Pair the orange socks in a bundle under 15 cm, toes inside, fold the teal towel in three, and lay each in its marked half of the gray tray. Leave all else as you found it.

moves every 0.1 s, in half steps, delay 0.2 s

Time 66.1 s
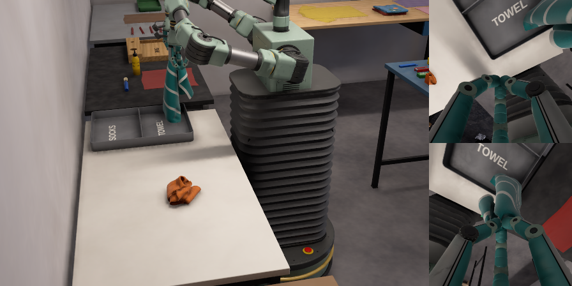C528 R454662770500600499481501598002t500494648i509505648m492507648e477613835 L462664727500600500482500598000t500507646i507496647m493496648e486627664

R504498498
L502498499
hold
hold
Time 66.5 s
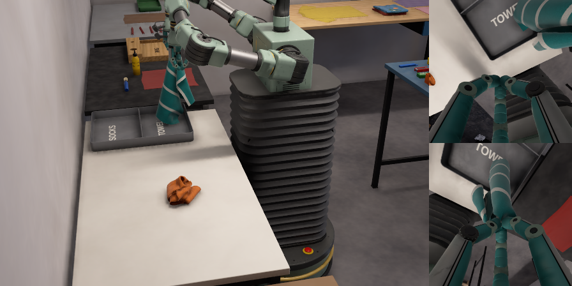C528 R454663770500600500481500598002t500494648i509505648m492507648e478614836 L462665727500600500482500598000t500507646i507496647m493496648e485628665

R504498495 L503498496
R504498494
L504498495
hold
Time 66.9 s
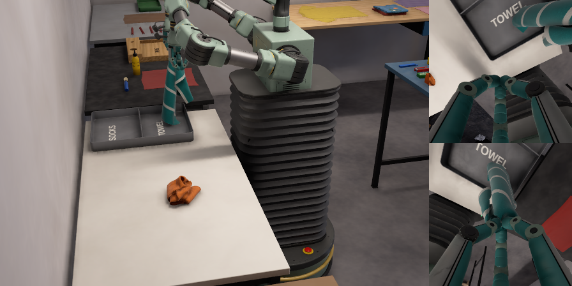C528 R454663770500600500481500598002t500494648i509505648m492507648e478614836 L462665727500600500482500598000t500507646i507496647m493496648e485628665

R504496498
hold
hold
hold
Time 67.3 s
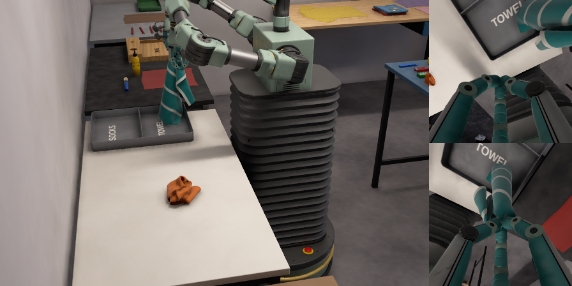C528 R454663770500600500481500598002t500494648i509505648m492507648e478614835 L462665727500600500482500598000t500507646i507496647m493496648e485628665

Li494503497
hold
hold
hold
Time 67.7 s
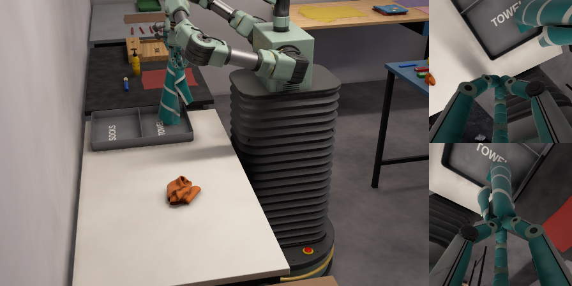C528 R454663770500600500481500598002t500494648i509505648m492507648e478614835 L462665727500600500482500598000t500507646i507496647m493496648e485628665

hold
hold
hold
hold
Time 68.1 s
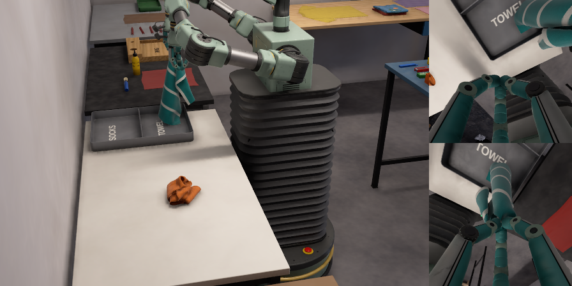C528 R454663770500600500481500598002t500494648i509505648m492507648e478614836 L462665727500600500482500598000t500507646i507496647m493496648e485628665

hold
hold
hold
hold
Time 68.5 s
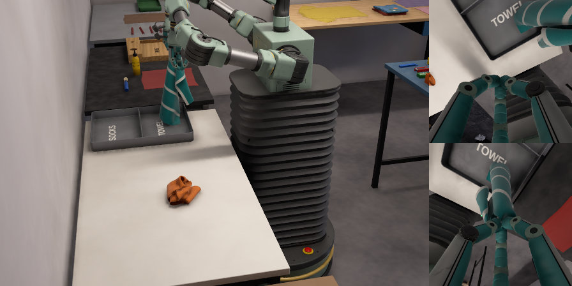C528 R454663770500600500481500598002t500494648i509505648m492507648e478614836 L462665727500600500482500598000t500507646i507496647m493496648e485628665

hold
hold
hold
hold
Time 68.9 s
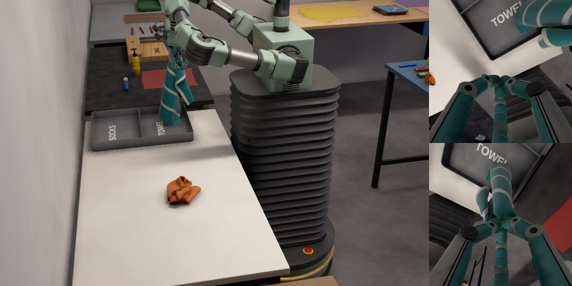C528 R454663770500600500481500598002t500494648i509505648m492507648e478614836 L462665727500600500482500598000t500507646i507496647m493496648e485628665

hold
hold
hold
hold
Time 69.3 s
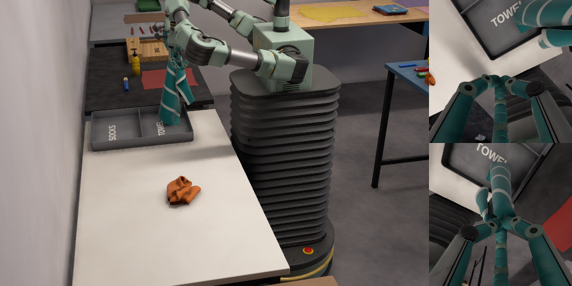C528 R454663770500600500481500598002t500494648i509505648m492507648e478614836 L462665727500600500482500598000t500507646i507496647m493496648e485628665

hold
hold
hold
hold
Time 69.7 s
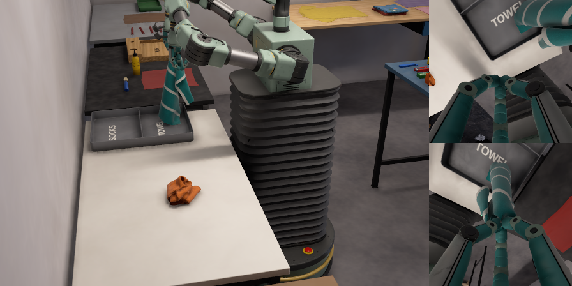C528 R454663770500600500481500598002t500494648i509505648m492507648e478614836 L462665727500600500482500598000t500507646i507496647m493496648e485628665

hold
hold
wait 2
R504482494 L504484482t500499499i496501498m504501498
R503464489500502500500 L510468463t500512501i508494500m492494500
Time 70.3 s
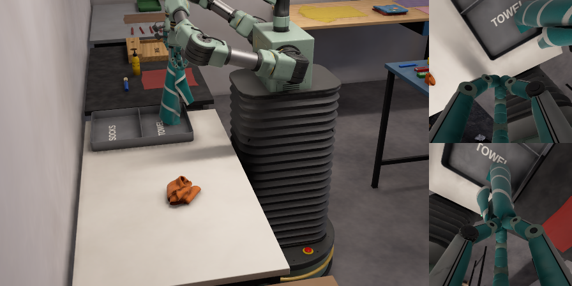C528 R454663770500600500481500598002t500494648i509505648m492507648e478614836 L462665727500600500482500598000t500507646i507496647m493496648e485628665

R502436481 L515442432500502500500t500529501i521487500m476484500
R503416471500504500500 L522426408t500531501i526484500m471482500
R501416450497504504500 L526426383500504500500t500523499i525486500m475485499e558454416
R499428428496502506500 L530442370t500513499m486492499
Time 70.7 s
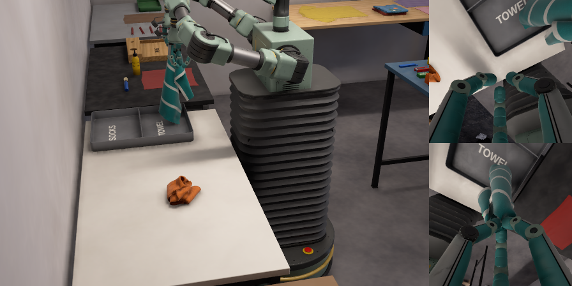C528 R453656768500600500482500598002t500494648i509505648m492507648e478611833 L463659720500600500483500598028t500525648i517489647m482488648e488624660

R497450403494500510500 L533466357t500506499m494497499
R495466386492500511500 L534484348m498500500
R496478374488500513500 L536494342i501500500
R494480370488500513500 L539498343t500499500m500501500
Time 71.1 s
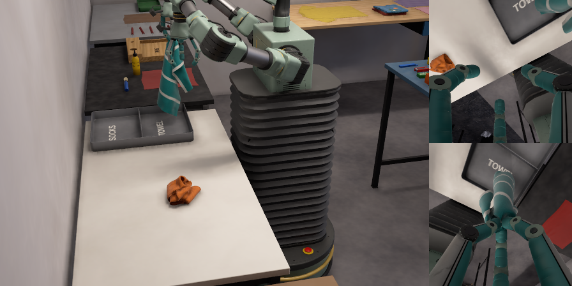C528 R453644755496600497483502599002t500494648i509505648m492507648e479603822 L468649696499600500484500599070t500543647i536478647m463477647e500617643

R495482368487500514500 L538500346e596510411
R497484367485500514500 L537502348e597512421
R498492364480500513500 L537506353i499501499m501501499e595516431
R496500361479500511500 L536510356e592514442
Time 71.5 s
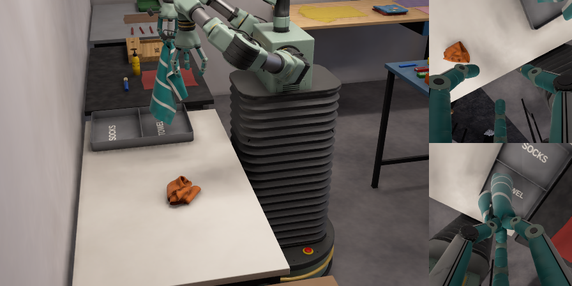C528 R451641731489599490483508598002t500494648i509505648m492507648e476601805 L474650667500600500484500599070t500542646i537478647m463478647e518618624

R494504357476500510500 L536512360i499501500m501501500e587516451
R494506357476498510500 L536512360e580516459
R496506356474498511500 L536512360
R496504356475498513500 L536512360
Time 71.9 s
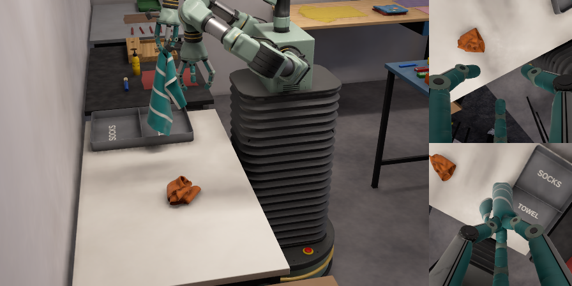C528 R450641704482596478482519597002t500494648i509505648m492507648e475603786 L480652641500600501484499599068t500542646i536479646m464479646e536621612

R496504356475500513500 L536512360
R494506357474500511500 L537512362
R496510361474500511500 L536512365
R496520369476498510500 L535512374
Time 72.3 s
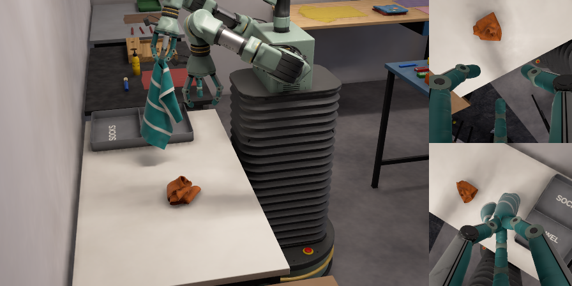C528 R449642677476590464480531593002t500494648i509506648m492507648e476608767 L487655615500600501484499599067t500542646i536479647m464479647e550623606

R500538386476498510500 L530512392
R504556403478498509500 L525512413
R515570427480500506500 L520512438
R528574450486498503500e485566476 L516512456
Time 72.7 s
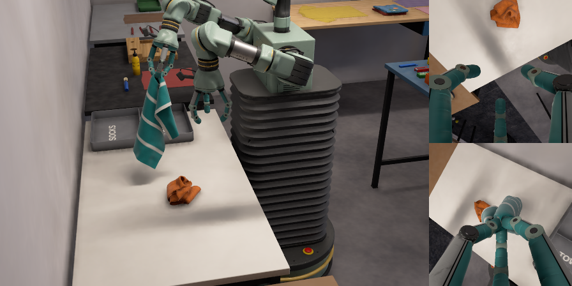C528 R448647653472583452477543587002t500494648i509506648m492507648e481616749 L492658592500600501484499599067t500542646i536479647m464479647e556625604

R544576473491498500500 L511510474
R559572488495498496500 L507508487
R569570498499498494500 L504508495
R573566503501498493500 L502508499
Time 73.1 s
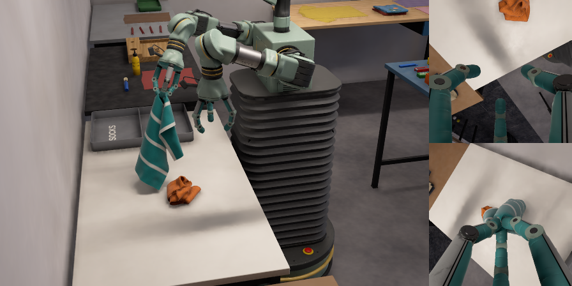C528 R453661643472579445476549584002t500494648i509506648m492507648e479627745 L494660584500600500484500599067t500542646i536479647m464479647e558626603

R576560504503498492500 L503508501
R577552506504498491500 L503508501
R580544506506498490500 L504508503
R579538509506498490500 L502506504
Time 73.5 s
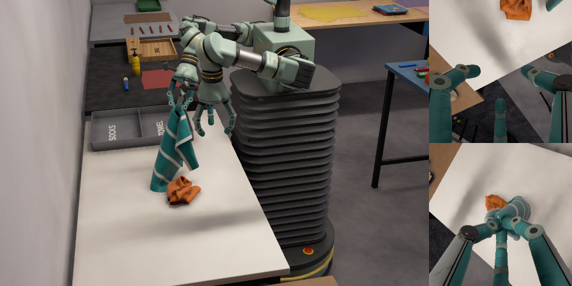C528 R466673643476580446477550584002t500494648i509506648m492507648e476632746 L495662583500600500484500599067t500542646i536479647m464479647e558628603

R565530509504498491500 L502504504
R547520508 L502502504
R525510505
R513502503502498499500
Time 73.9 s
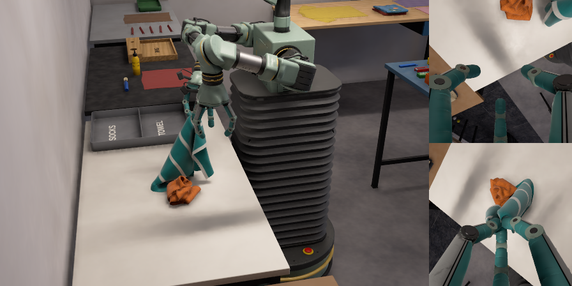C528 R479680644481583448479548585002t500494648i509506648m492507648e476634744 L495664583500600500484500599067t500542646i536479647m464479647e559629602

hold
R502496504
hold
hold
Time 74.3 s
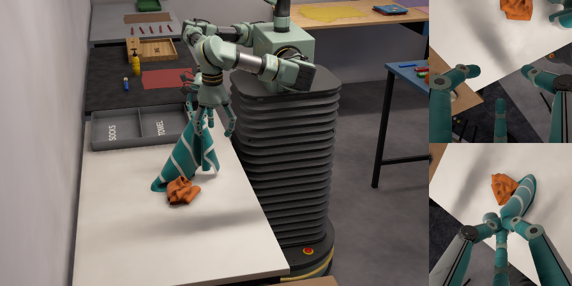C528 R481681644482584449479548585002t500494648i509506648m492507648e477635743 L495664583500600500484500599067t500542646i536479647m464479647e559629602

hold
R503496505 L503496505
R501496506 L504496507
R501496506
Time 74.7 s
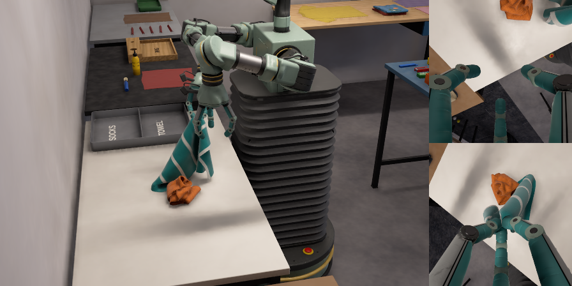C528 R481681644482584449479548585002t500494648i509506648m492507648e477635744 L495664583500600500484500599067t500542646i536479647m464479647e559629602

hold
hold
hold
hold
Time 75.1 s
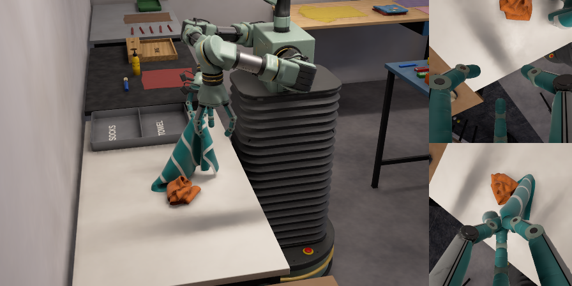C528 R481681645482584449479548585002t500494648i509506648m492507648e476635744 L495664584500600500484500599067t500542646i536479647m464479647e559629602

hold
hold
hold
hold
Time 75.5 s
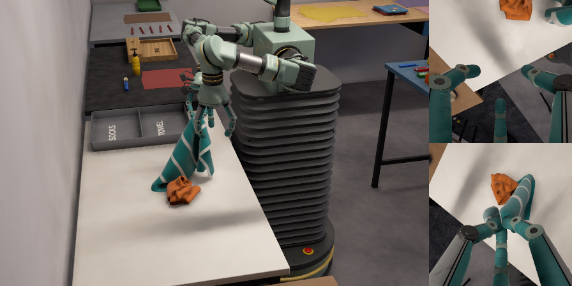C528 R481681645482584449479548585002t500494648i509506648m492507648e476635744 L495664584500600500484500599067t500542646i536479647m464479647e559629602

hold
hold
hold
hold
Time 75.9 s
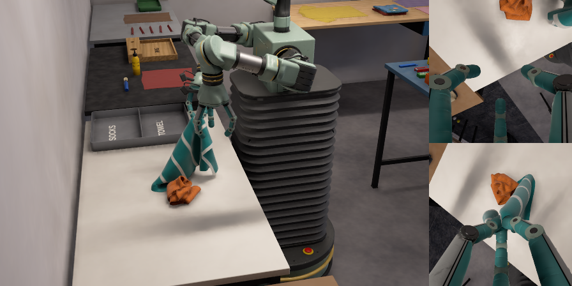C528 R481681645482584449479548585002t500494648i509506648m492507648e476635744 L495664584500600500484500599067t500542646i536479647m464479647e559629602

hold
hold
hold
hold
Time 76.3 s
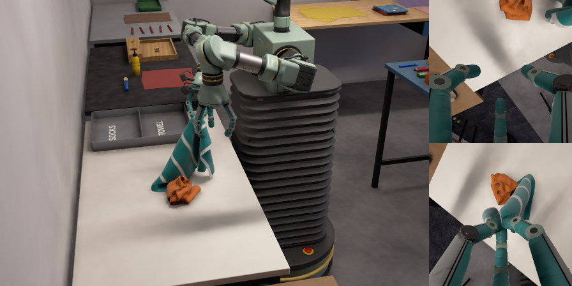C528 R481681645482584449479548585002t500494648i509506648m492507648e476635744 L495664584500600500484500599067t500542646i536479647m464479647e559629602

hold
hold
hold
hold
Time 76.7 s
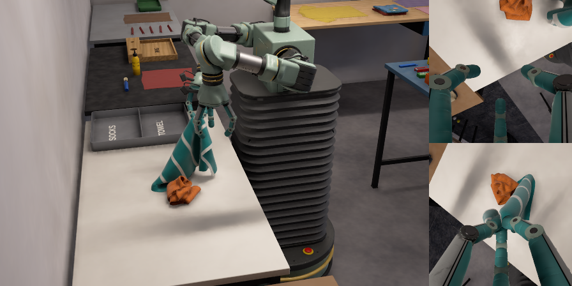C528 R481681645482584449479548585002t500494648i509506648m492507648e476635744 L495664584500600500484500599067t500542646i536479647m464479647e559629602

hold
hold
hold
hold
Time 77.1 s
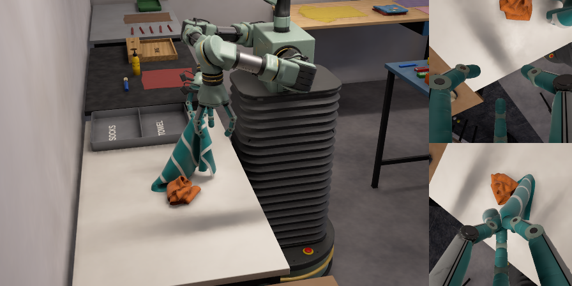C528 R481681645482584449479548585002t500494648i509506648m492507648e476635744 L495664584500600500484500599067t500542646i536479647m464479647e559629602

hold
R500504513505502497500 L501498506
R497512524512502496500 L499504512
R491526540522500495500 L497510517
R489536553530500493500 L496516522
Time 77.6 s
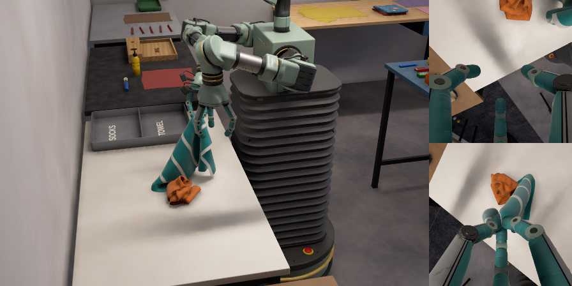C528 R481681645483584449479547586002t500494648i509506648m492507648e476635744 L495664584500600500484500599067t500542646i536479647m464479647e559629602

R486540565535500489500 L494520528
R485540573533502490500 L493524530
R484540578530500489500 L492524533
R483540581529500490500 L493526535
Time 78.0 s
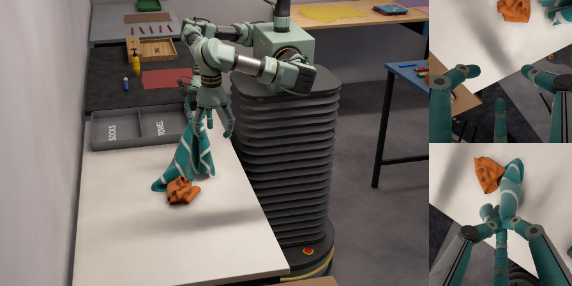C528 R479688653486592464481533592002t500494648i509506648m492507648e476634745 L494668587500600500484500599067t500542646i536479647m464479647e559631602

R484540582529500490500 L492526538
R481540582527500491500 L492528538
R484546578523500493500e480524526 L494528537
R482552574519500493500 L494530537
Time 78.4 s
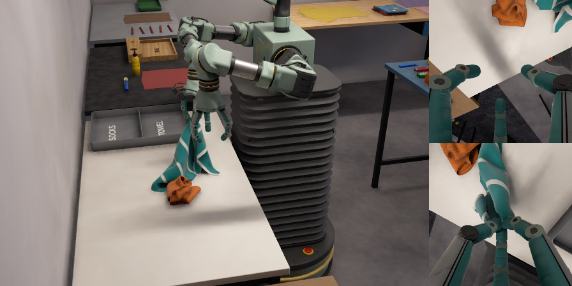C528 R476696668492598481483517597002t500494648i509506648m492507648e473634749 L492673593500600500484500599067t500542646i536479647m464479647e559634601

R483556572514500493500 L492530538
R484558569512500494500 L491530536
R485560566511500495500 L492532538
R485560564509500495500 L493532535
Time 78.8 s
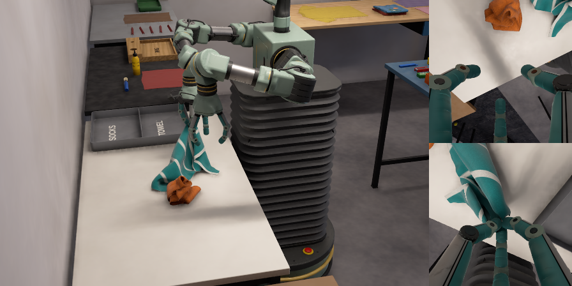C528 R472705681497600494483506598002t500494648i509506648m492507648e469639755 L490679599500600500484500599067t500542646i536479647m464479647e559637600

R487560558 L494534532
R487558554504500500500 L493532530
R490558550 L494534528
R491556547 L494532528
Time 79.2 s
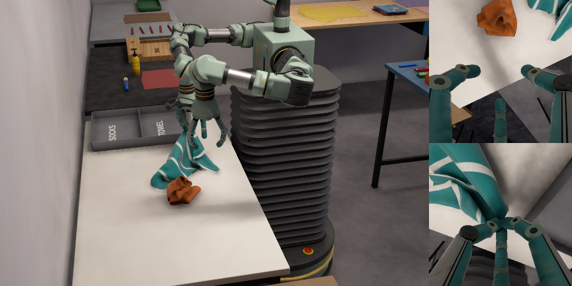C528 R469716693500600499484501599002t500494648i509506648m492507648e464645763 L488685605500600500484500599067t500542646i536479647m464479647e558640600

R492546538 L496526522
R495534530 L497516517
R499516516 L499508512
hold
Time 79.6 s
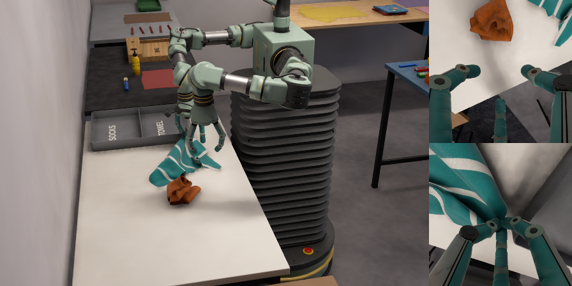C528 R467727701500600501484499599002t500494648i509506648m492507648e462651769 L487692609500600500484500599067t500542646i536479647m464479647e556642600

hold
hold
hold
L499504516500492500500t500496500i496502500m504502500
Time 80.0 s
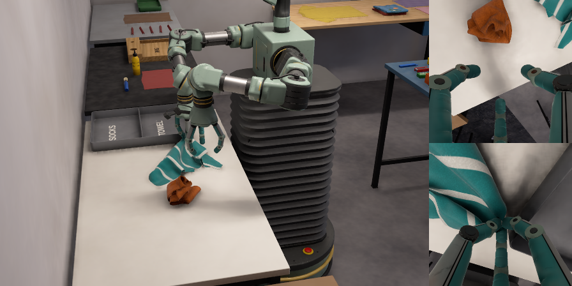C528 R467729703500600501484499599002t500494648i509506648m492507648e461652770 L487693610500600500484500599067t500542646i536479647m464479647e556643600

L498512535500480500500t500495500i495503500m504503500
L495524561500464500500m504503500
L493532582500450500500t500498500i499501500m501501500
L491538597500442500500t500494499i492505498m508505498
L489542602500440500500t500497500i499501500m502501500
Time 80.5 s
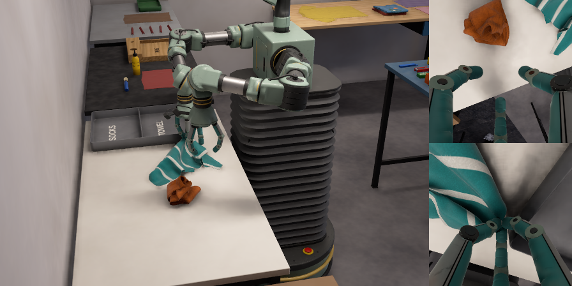C528 R467729703500600501484499599002t500494648i509506648m492507648e461652770 L486695615500600500473500596059t500538646i532481647m467481647e555643600

L489542602500438500500t500494499i492505498m508504498
L491542601501438502500t500501501i502499501m498499501
L491542601501438502500
L491544601503438501500
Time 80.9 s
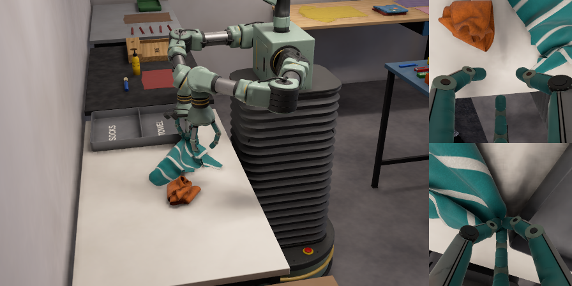C528 R467729703500600501484499599002t500494648i509506648m492507648e461652770 L484703633500600499441501581050t500534646i528484646m472484646e546646601

L492544598503442501500t500501500
L491546592501450502500i501499500
L493550578500466500500
L494554564500480500500
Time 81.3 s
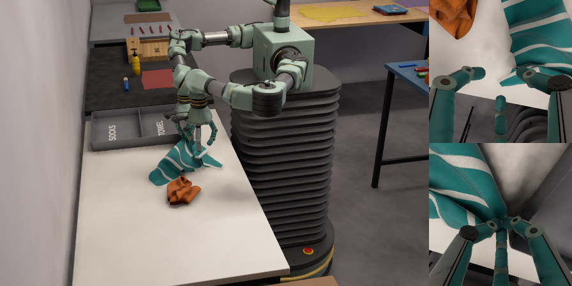C528 R467729703500600501484499599002t500494648i509506648m492507648e461652770 L482713652500600500413500550053t500535647i530483647m470483647e532652606

L498546544
L499534530
L501516515
hold
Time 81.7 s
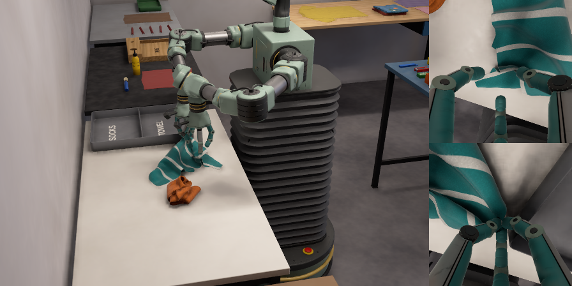C528 R467729703500600501484499599002t500494648i509506648m492507648e461652770 L480721662500600500408500539053t500535647i530482647m470483647e525657609

L502498504
hold
hold
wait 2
L500498500
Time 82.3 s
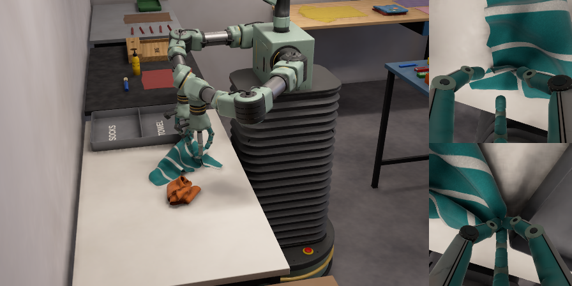C528 R467729703500600501484499599002t500494648i509506648m492507648e461652770 L480724664500600500408500539054t500535647i530482647m470483647e524658610

hold
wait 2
L499512503t500496500i496502500m504502500
L499526503t500495500i495503500m505502500
L499542503t500495500m505502500
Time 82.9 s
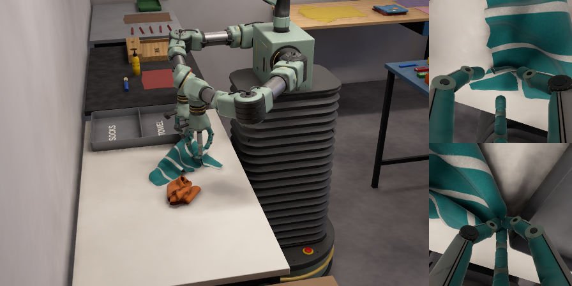C528 R467729703500600501484499599002t500494648i509506648m492507648e461652770 L480724664500600500408500539053t500535647i530482647m470483647e524658610

L499548503t500495500i495503500m505503500
L499544503t500495500i495503500m505503500
L502532504t500495500i495503500m505503500
L502516504t500495500i495503500m505503500
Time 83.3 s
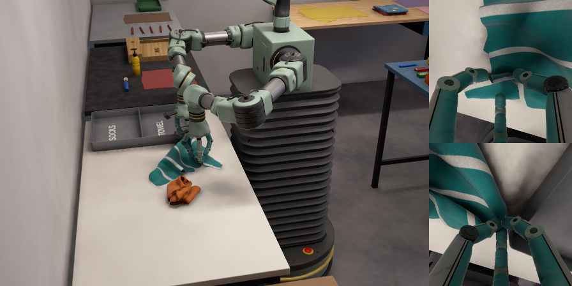C528 R467729703500600501484499599002t500494648i509506648m492507648e461652770 L480732664500600500408500539041t500529647i525486647m476486647e524662610

Lt500495500i495503500m505503500
Lt500495500i495503500m505503500
Lt500495500i495503500m505503500
Lt500495500i495503500m505503500
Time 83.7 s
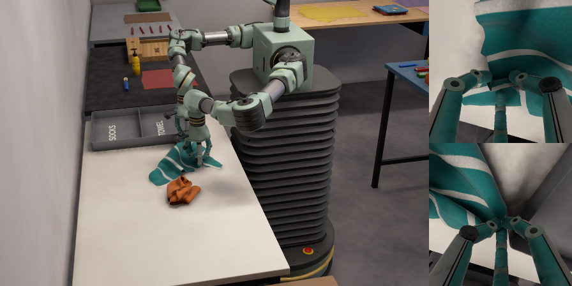C528 R467729703500600501484499599002t500494648i509506648m492507648e461652770 L480735664500600500408500539026t500522647i518489647m482490647e523664611

Lt500495500i495503500m505503500
Lt500495500i495503500m505503500
Lt500495500i495503500m505503500
Lt500495500i495503500m505503500
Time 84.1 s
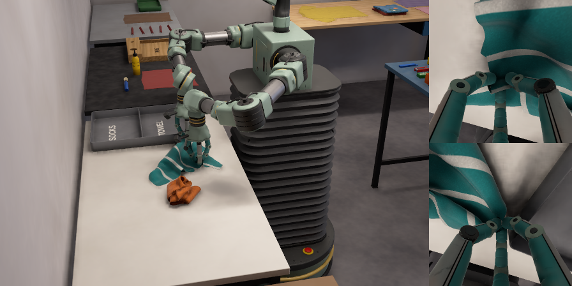C528 R467729703500600501484499599002t500494648i509506648m492507648e461652770 L479735664500600500408500539015t500516647i513492647m487492647e523664611

Lt500495500i495503499m505503499
Lt500495500i494503499m506503499
R501496502 L501496502500502500500t500495500i494503499m506503499
R502488499 L498484496500512500500t500494499i494503499m507504499
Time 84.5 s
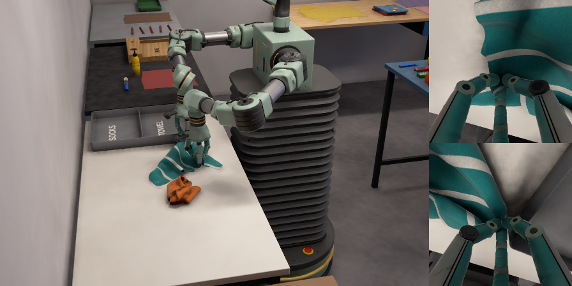C528 R467729703500600501484499599002t500494648i509506648m492507648e461652770 L480735664500600500408500539005t500511647i509495647m491495648e523664611

R501476497 L495468489500522500500t500493499i493504499m503501498
R504462494 L490448480500538500500t500495498i496502498m505503497
R504452494 L487434475500548500500t500488494i485508491m517509490
R504446491 L483426471500554500500t500480488i475515481m528516481
